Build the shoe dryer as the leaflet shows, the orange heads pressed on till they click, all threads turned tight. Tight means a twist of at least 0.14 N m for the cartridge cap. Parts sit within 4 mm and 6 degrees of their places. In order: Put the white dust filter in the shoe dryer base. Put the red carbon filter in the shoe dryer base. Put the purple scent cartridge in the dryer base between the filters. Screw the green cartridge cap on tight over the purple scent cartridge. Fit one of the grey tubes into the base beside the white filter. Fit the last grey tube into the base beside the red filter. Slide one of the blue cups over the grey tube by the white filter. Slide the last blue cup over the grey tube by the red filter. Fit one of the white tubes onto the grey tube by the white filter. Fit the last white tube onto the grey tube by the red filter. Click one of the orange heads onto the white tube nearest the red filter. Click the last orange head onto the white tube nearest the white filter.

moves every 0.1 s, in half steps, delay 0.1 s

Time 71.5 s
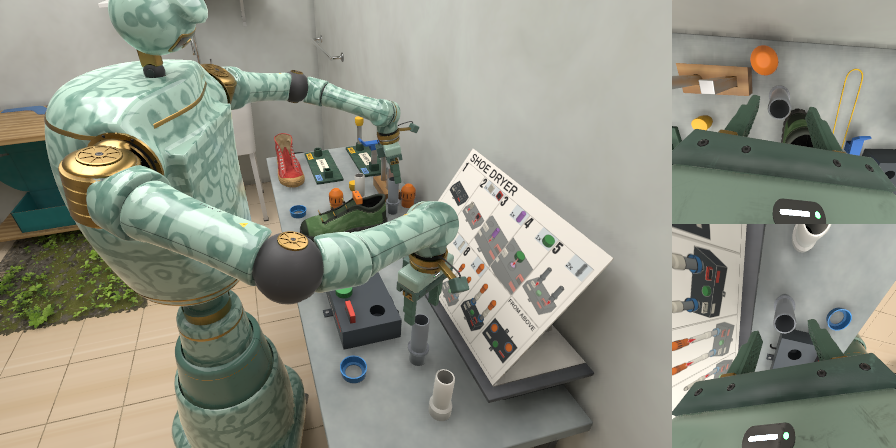C535 R535657397500600501425500434065e479586355 L541661549520598501506500400065e464589570

L498546500500498500482
L498532498
L498516500
L498506500
hold
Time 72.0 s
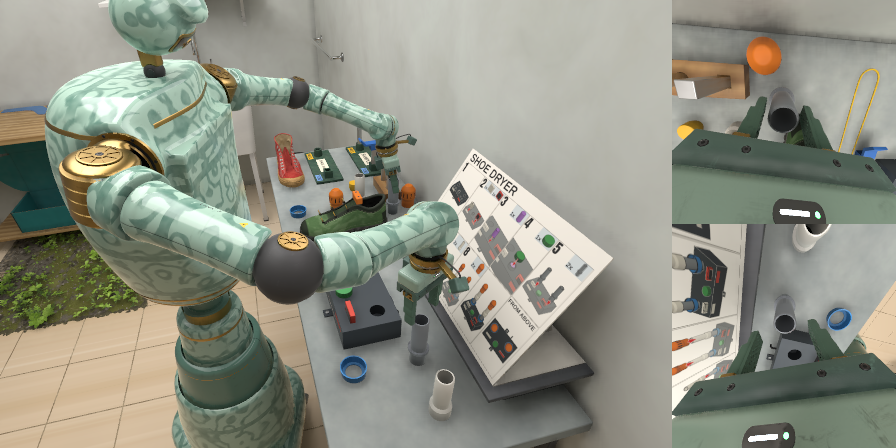C535 R535657397500600500425500434065e479586355 L541669550519598501507500400047e464593569

hold
L500500500500500498480
hold
L498498500500500500500
hold
hold
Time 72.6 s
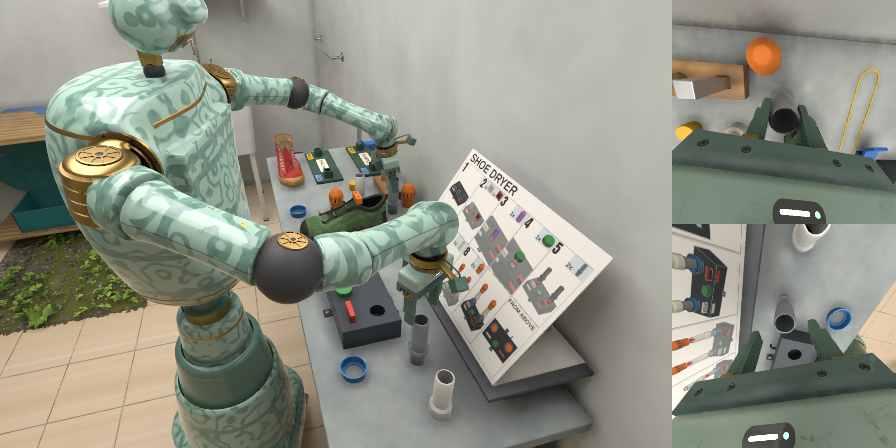C535 R535657397500600500425500434065e479586355 L541669549520598501507500400034e464593569

hold
L500470500500500500490
L500438500
L500414498
L499398494
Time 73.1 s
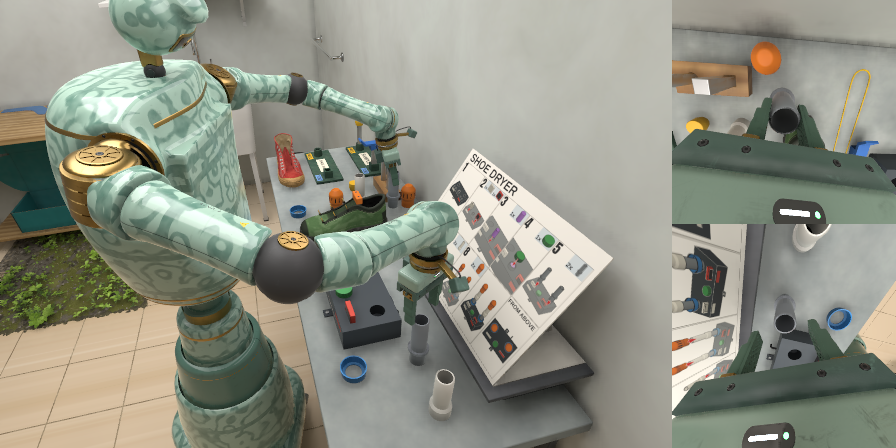C535 R535657397500600500425500434065e479586355 L541658549520598501507500400034e463588571

L498394482
L497400466
L494418442e517470494
L492438420e526476487
L490466404
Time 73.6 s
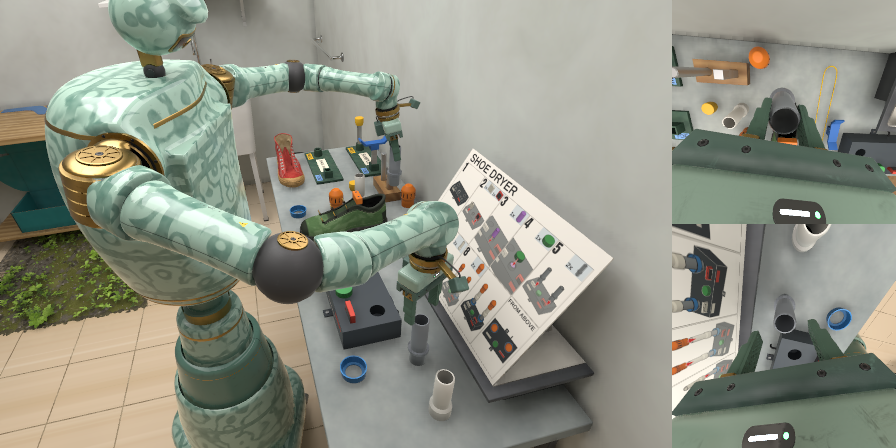C535 R535657397500600500425500434065e479586355 L540636540520598501507500400034e464581572

L487490397
L484508393
L482514393
L477516397
L469516398
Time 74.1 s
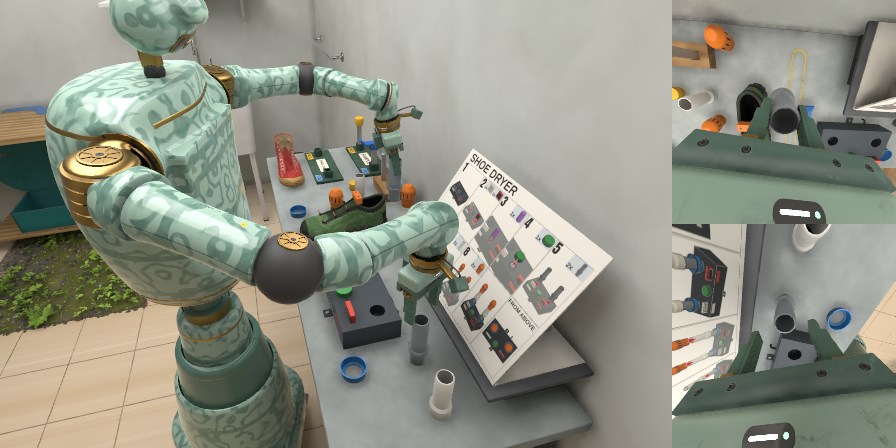C535 R535657397500600500425500434065e479586355 L535636509520598502507500400034e476582562

L461514400
L456514403
L450516406
L447516409
L441516412
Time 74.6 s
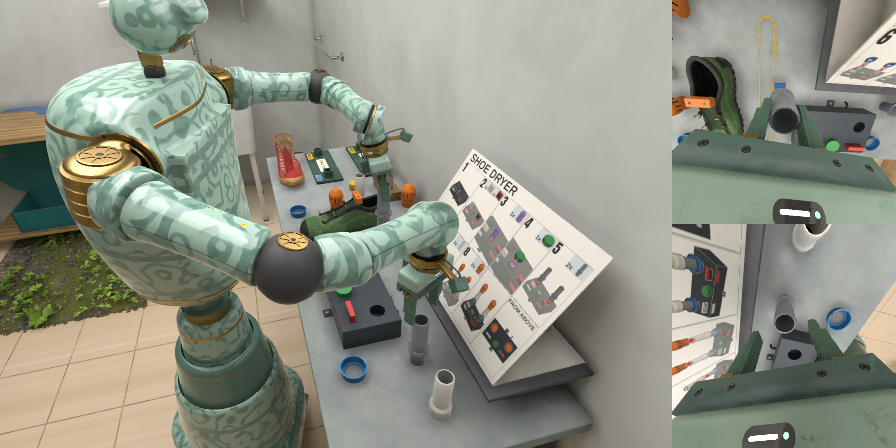C535 R535657397500600500425500434065e479586355 L524640485520598502507500400034e483584552

L440516414
L440518416
L446522425
L458526445
L474528464
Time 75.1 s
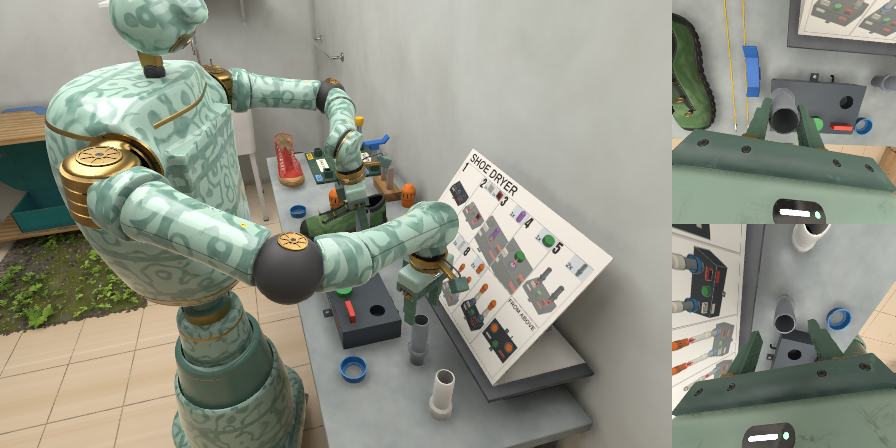C535 R535657397500600500425500434065e479586355 L509646463520598502507501400034e491587536

L487526484
L495520497
L498510500
L500502500
hold
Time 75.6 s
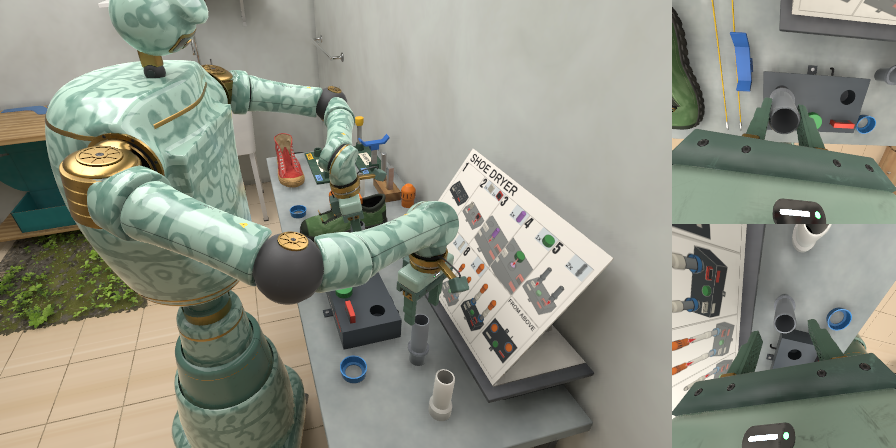C535 R535657397500600500425500434065e479586355 L507651460519598502507500400034e492591531

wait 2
R499518496 L500508502498500498500
R499536494 L502516502
R499546496 L502518500
R500546498 L500514500
R500538500 L500512500
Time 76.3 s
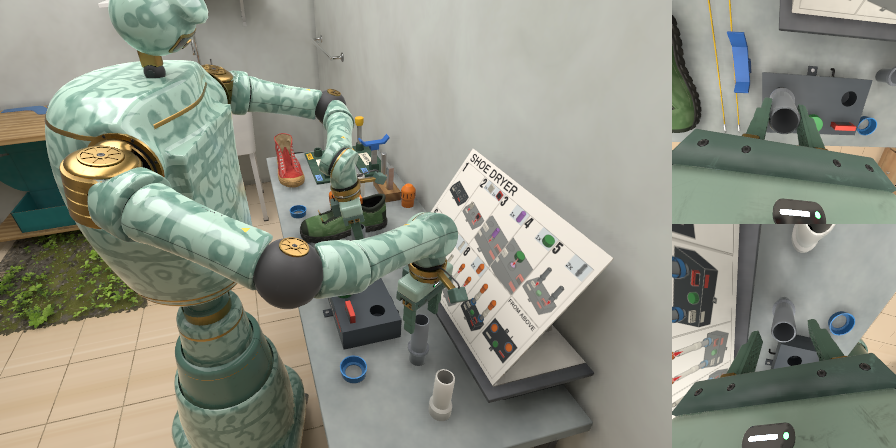C535 R535664396500600500425500434065e479591357 L507654460520598501507499400034e491594532

R498526500498500498482 L498510500
R498516500
R500510500500500500500
hold
L500500500
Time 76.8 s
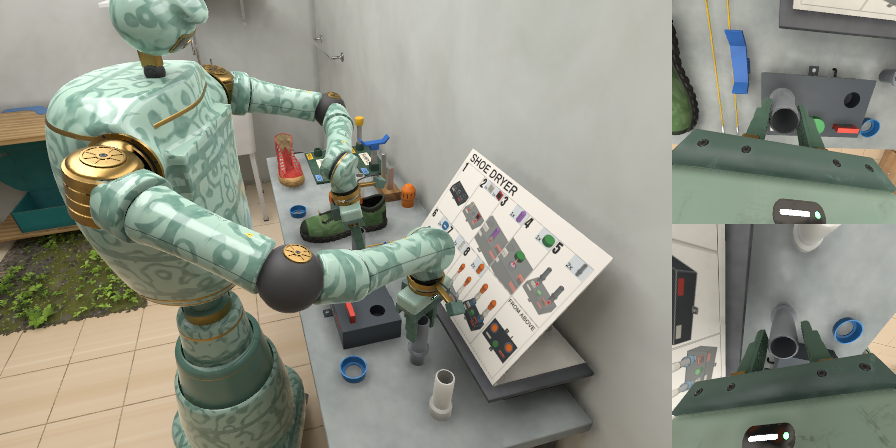C535 R535670396500600500425500434047e478594358 L507656460520598501507499400034e491595532

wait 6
R498498500
hold
hold
R500498500500500500480 L498510500
L498522500
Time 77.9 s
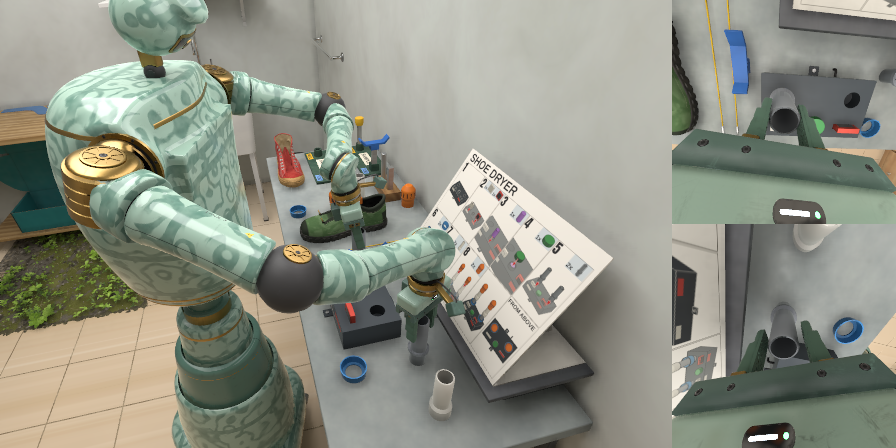C535 R535670396500600500425500434035e478593358 L507657460520598501507499400034e490595532

L498526500
L500526500
L500518500
R498500500500500500491 L498510500
L498508500
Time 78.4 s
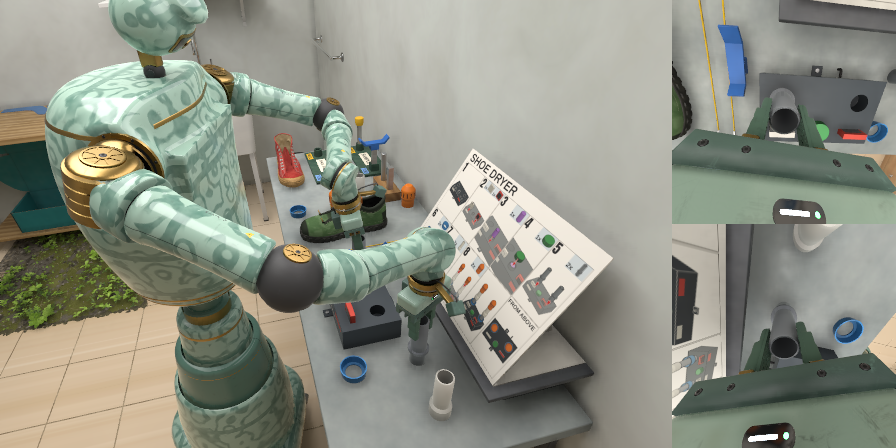C535 R535670396500600500425500434034e478593358 L507662460520598501507499400034e489598531

hold
hold
R500470500 L498504500
R496438503e500472482 L498500502500500502518
R485418517
R470414533 L498494500
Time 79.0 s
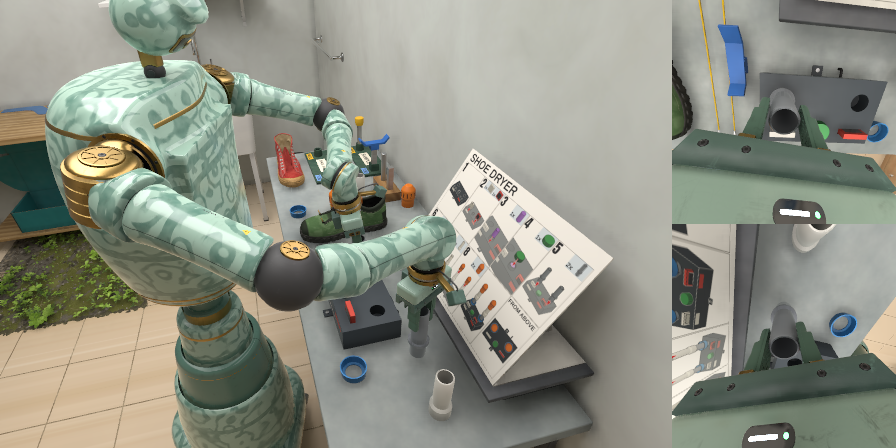C535 R534659398500600500425500434034e479588355 L507662460519598501507500400052e489598531

R454430554 L498466502
R441452569 L497438507
R436474574 L494428530
R439488572 L485432558498500502500
R452504557 L478462582499500506500
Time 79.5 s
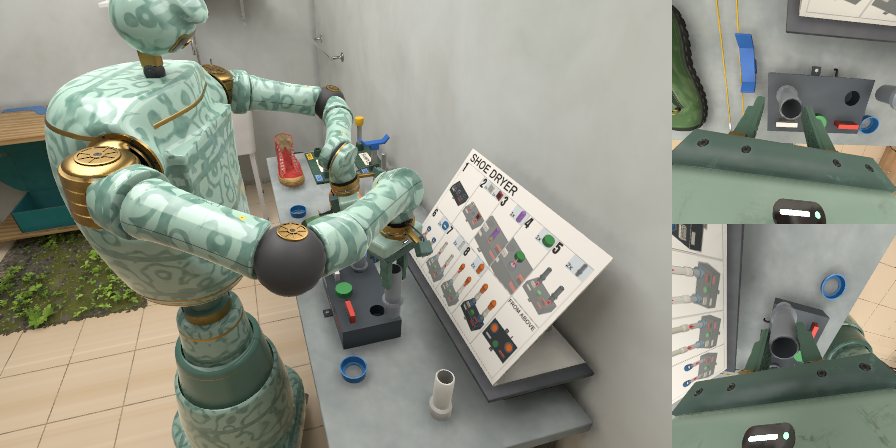C535 R521648413501600500425500434034e480583355 L506650465519598501507499400052e491591535

R467514539 L475496599501500506500
R484520520 L472518604501500506500
R495518505 L470522604500500508500
R500510500 L468522603502500508500
L464522601501500506500
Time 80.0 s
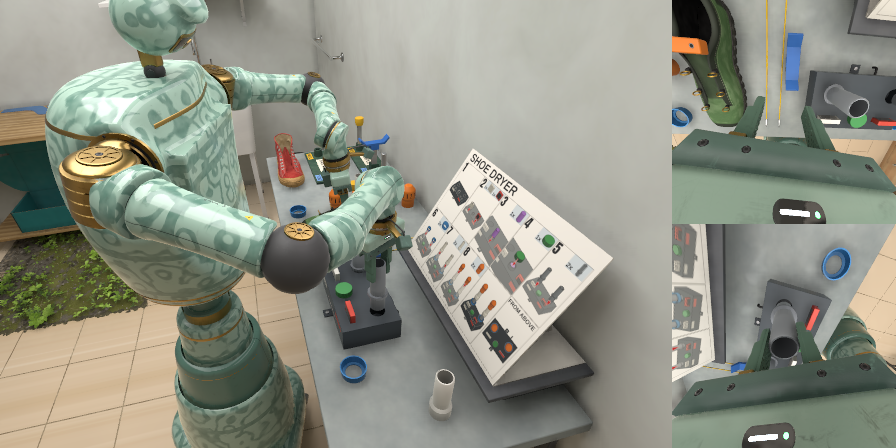C535 R515652421500600500425500434034e481586359 L498651494513599500506499400052e473587563

L457524599501500506500
L453524598499500506509
L448522594499500506500
L443522591501500506509
L440522588502500508500
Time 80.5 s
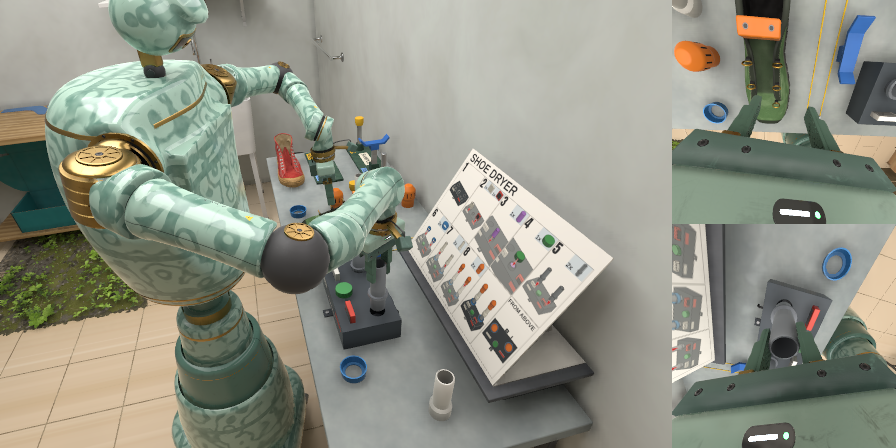C535 R515652421500600500425500434034e481586359 L486657521508600500506499400069e447582581

L436522585502498508508
L431522584501498506500
R498500500 L429522582499500506509
L430528578499500506500
L433538573501500506503
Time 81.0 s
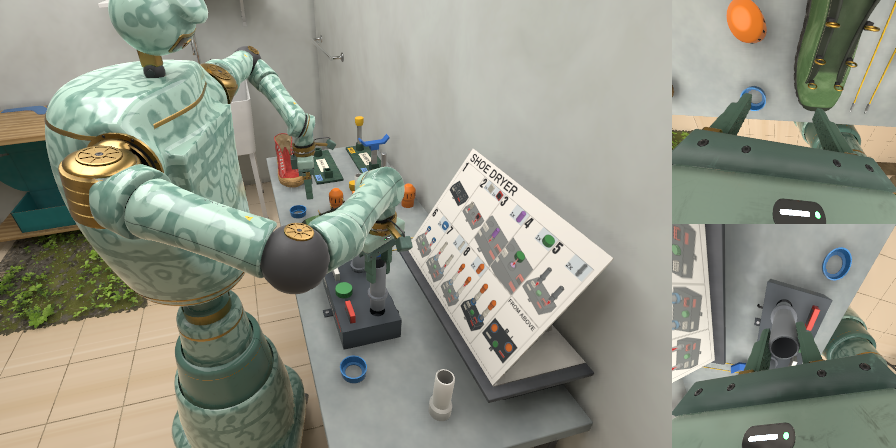C535 R515652421500600500425500434034e481586359 L469663541503600500507499400086e428572586

L445554560501500506500
L460568543
L477568525
L490554510
L496536501
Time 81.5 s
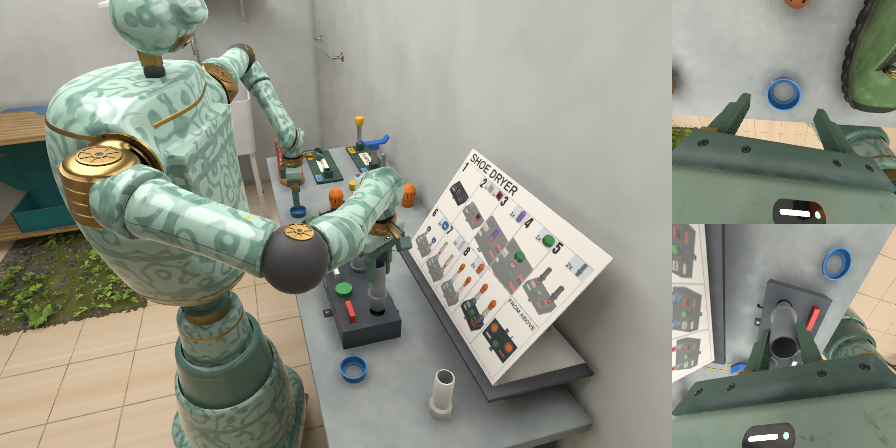C535 R515652421500600500425500434034e481586359 L458679553499600500507500400089e423570586

L500522498
L500512500
hold
hold
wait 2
R500506498 L500516498
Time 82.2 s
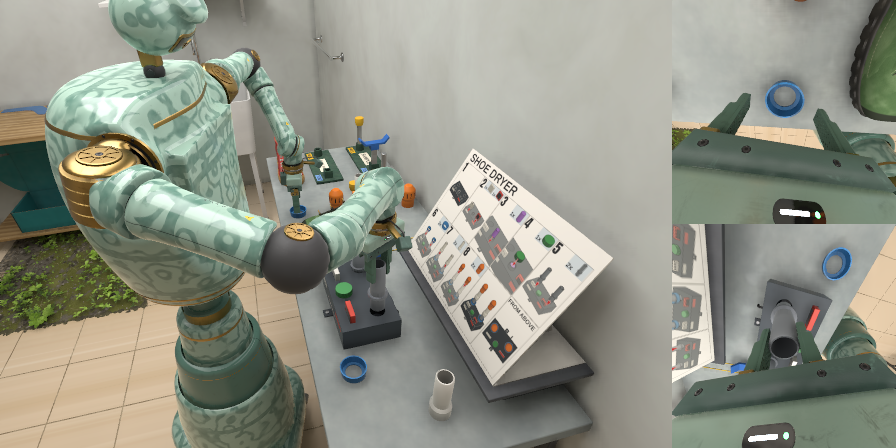C535 R515652421500600500425500434034e481586359 L458684553500600500507500400089e426573586

R500514500 L499532496500502498500
R500516500 L500534498
R500512500 L500524500500500500482
R498512500500498500500 L498514500
R498510500 L498508500
